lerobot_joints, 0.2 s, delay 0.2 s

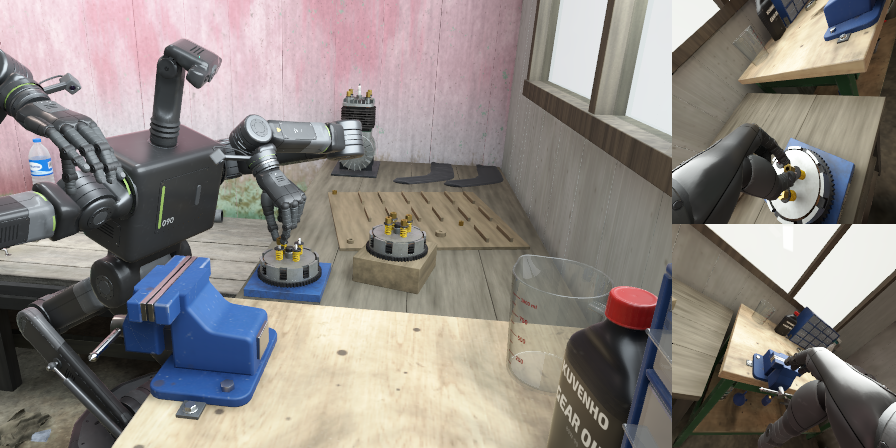R joints 164 90 -75 126 -80 103 -144, 329 -378 303, 34 0 -94, 94 1 34, 96, tips 15 -12 123, 21 106 124, 4 106 125, -13 107 122, -28 104 102. L joints 117 18 -76 121 72 -99 87, 428 -25 115, 0 0 -100, -97 22 0, 1, tips 16 -35 124, 16 -58 125, 6 -45 63, -10 -42 56, -22 -42 51. Torso joints 125. Base. Camera 1056 -906 541, -46 82 -34, 87 50 2
{"right_j1.pos": 163.6, "right_j2.pos": 90.3, "right_j3.pos": -75.5, "right_j4.pos": 125.9, "right_j5.pos": -80.4, "right_j6.pos": 102.8, "right_j7.pos": -143.6, "right_grip.pos": 100, "right_thumb_x.pos": 15.0, "right_thumb_y.pos": -12.0, "right_thumb_z.pos": 123.1, "right_index_x.pos": 21.1, "right_index_y.pos": 105.6, "right_index_z.pos": 124.2, "right_middle_x.pos": 4.0, "right_middle_y.pos": 106.3, "right_middle_z.pos": 125.3, "right_ring_x.pos": -12.5, "right_ring_y.pos": 106.7, "right_ring_z.pos": 121.6, "right_little_x.pos": -28.2, "right_little_y.pos": 104.4, "right_little_z.pos": 102.2, "left_j1.pos": 117.2, "left_j2.pos": 18.1, "left_j3.pos": -76.2, "left_j4.pos": 121.5, "left_j5.pos": 71.7, "left_j6.pos": -98.7, "left_j7.pos": 87.4, "left_grip.pos": 2, "left_thumb_x.pos": 15.7, "left_thumb_y.pos": -35.3, "left_thumb_z.pos": 124.3, "left_index_x.pos": 16.3, "left_index_y.pos": -58.3, "left_index_z.pos": 125.2, "left_middle_x.pos": 6.5, "left_middle_y.pos": -45.2, "left_middle_z.pos": 63.2, "left_ring_x.pos": -10.5, "left_ring_y.pos": -42.1, "left_ring_z.pos": 55.8, "left_little_x.pos": -22.2, "left_little_y.pos": -42.0, "left_little_z.pos": 50.7, "t1.pos": 125.4, "forward.pos": 0.0, "left.pos": 0.0, "turn_left.pos": 0.0}

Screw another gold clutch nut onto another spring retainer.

{"right_j1.pos": 163.6, "right_j2.pos": 90.3, "right_j3.pos": -75.5, "right_j4.pos": 125.9, "right_j5.pos": -80.4, "right_j6.pos": 102.8, "right_j7.pos": -143.6, "right_grip.pos": 100, "right_thumb_x.pos": 14.9, "right_thumb_y.pos": -12.0, "right_thumb_z.pos": 123.1, "right_index_x.pos": 21.1, "right_index_y.pos": 105.6, "right_index_z.pos": 124.2, "right_middle_x.pos": 3.9, "right_middle_y.pos": 106.3, "right_middle_z.pos": 125.3, "right_ring_x.pos": -12.6, "right_ring_y.pos": 106.7, "right_ring_z.pos": 121.6, "right_little_x.pos": -28.2, "right_little_y.pos": 104.3, "right_little_z.pos": 102.2, "left_j1.pos": 116.6, "left_j2.pos": 18.1, "left_j3.pos": -76.8, "left_j4.pos": 122.0, "left_j5.pos": 70.8, "left_j6.pos": -98.5, "left_j7.pos": 87.9, "left_grip.pos": 0, "left_thumb_x.pos": 17.1, "left_thumb_y.pos": -46.1, "left_thumb_z.pos": 121.1, "left_index_x.pos": 17.8, "left_index_y.pos": -48.1, "left_index_z.pos": 121.6, "left_middle_x.pos": 6.4, "left_middle_y.pos": -44.9, "left_middle_z.pos": 63.3, "left_ring_x.pos": -10.7, "left_ring_y.pos": -42.3, "left_ring_z.pos": 55.8, "left_little_x.pos": -21.7, "left_little_y.pos": -42.0, "left_little_z.pos": 50.5, "t1.pos": 125.4, "forward.pos": 0.0, "left.pos": 0.0, "turn_left.pos": 0.0}
